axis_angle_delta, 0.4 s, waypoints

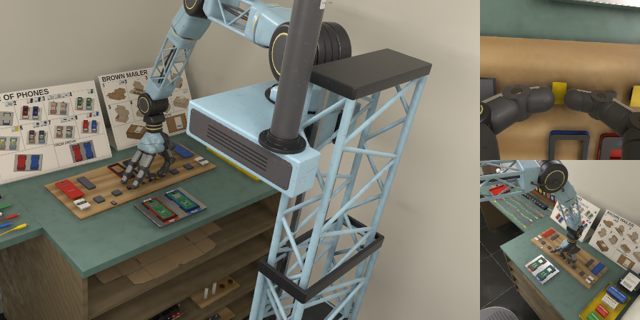R 699 -122 19, -20 4 -98, -1 100 4, 8, tips 0 -17 158, 30 119 162, 0 14 160, -30 121 160. Camera -554 894 1022, 57 -67 -49, -70 -70 13

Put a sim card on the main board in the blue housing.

position: 0.0 0.0 1.0; gripper: 0.6; thumb: 0.0 0.1 0.0; index: 0.0 0.4 -0.4; middle: 0.0 -0.1 0.0; ring: 0.0 0.1 -0.1
